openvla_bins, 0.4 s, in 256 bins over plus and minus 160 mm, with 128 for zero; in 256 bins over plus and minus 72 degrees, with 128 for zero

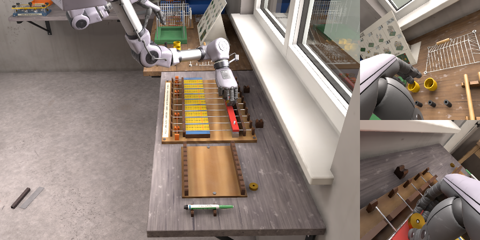R 205 -79 1419, 2 84 54, 29 51 -81, 20, tips 15 29 124, 22 65 125, 5 63 125, -12 43 56, -28 40 51. L -142 -526 1871, 1 84 54, -86 28 -42, 96, tips 15 12 123, 26 -105 124, 5 -106 125, -16 -106 122, -40 -102 103. Base. Camera 743, -1 -85 -53

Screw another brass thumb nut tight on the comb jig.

128 127 128 129 179 160 13 128 127 128 128 128 128 128 128 128 128 128 128 128 128 128 128 128 128 128 128 128 255 128 128 128 128 128 128 128 128 128 128 128 128 128 128 128 128 128 128
